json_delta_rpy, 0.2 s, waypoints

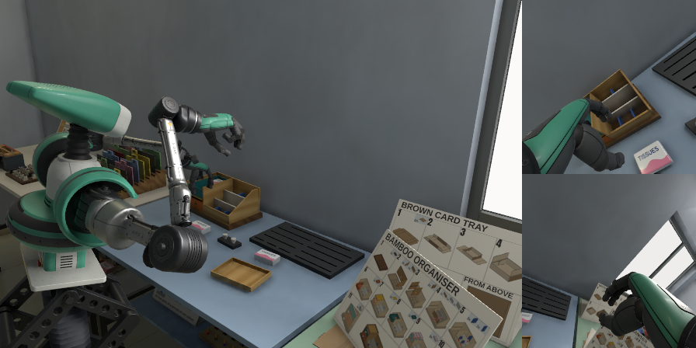R 399 -268 1255, 50 0 -87, 87 1 50, 18, tips 15 30 124, 24 63 125, 7 63 125, -10 41 66, -21 39 59. L 550 277 927, 8 2 -100, -96 -27 -8, 64, tips 15 -7 125, 24 -86 125, 7 -87 125, -10 -41 66, -22 -39 59. Base. Camera -159 -1327 1605, 49 80 -33, 85 -52 1

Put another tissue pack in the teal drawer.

{"right": {"thumb": {"thumb_x": 0.3, "thumb_y": 0.7, "thumb_z": 0.0}, "middle": {"middle_x": 0.0, "middle_y": -0.6, "middle_z": 0.0}, "ring": {"ring_x": 0.0, "ring_y": 0.1, "ring_z": -0.2}, "little": {"little_x": 0.2, "little_y": -0.1, "little_z": 0.0}}, "left": {"position": {"x": -19.3, "y": -21.2, "z": -38.4}, "rotation": {"roll": -0.9, "pitch": 4.5, "yaw": 0.5}, "thumb": {"thumb_x": 0.1, "thumb_y": 0.3, "thumb_z": 0.0}, "index": {"index_x": 0.0, "index_y": -0.1, "index_z": 0.0}, "middle": {"middle_x": 0.0, "middle_y": -0.1, "middle_z": 0.0}, "little": {"little_x": 0.2, "little_y": 0.0, "little_z": 0.1}}}
